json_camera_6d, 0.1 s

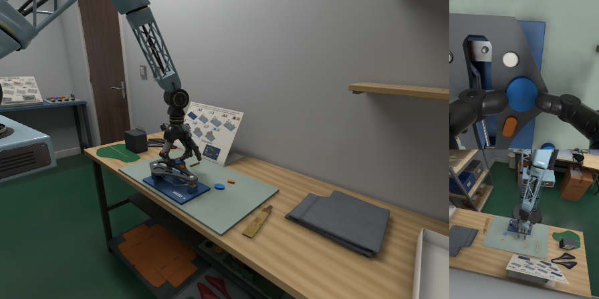R -205 53 1015, -5 94 35, 65 -24 72, 28, tips 0 -29 158, 30 101 174, 0 22 161, -30 100 174. Base. Camera 514, 4 -93 -36
{"arm": {"position": [-0.205, 0.053, 1.015], "rotation": [-0.760, -0.261, 0.596, 0.649, -0.240, 0.722], "gripper": 0.028, "thumb": [0.000, -0.029, 0.158], "index": [0.030, 0.101, 0.174], "middle": [0.000, 0.022, 0.161], "ring": [-0.030, 0.100, 0.174]}, "base": [0.000, 0.000, 0.000]}

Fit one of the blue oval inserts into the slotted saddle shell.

{"arm": {"position": [-0.205, 0.053, 1.015], "rotation": [-0.760, -0.261, 0.596, 0.649, -0.240, 0.722], "gripper": 0.029, "thumb": [0.000, -0.030, 0.158], "index": [0.030, 0.101, 0.173], "middle": [0.000, 0.023, 0.160], "ring": [-0.030, 0.100, 0.174]}, "base": [0.000, 0.000, 0.000]}
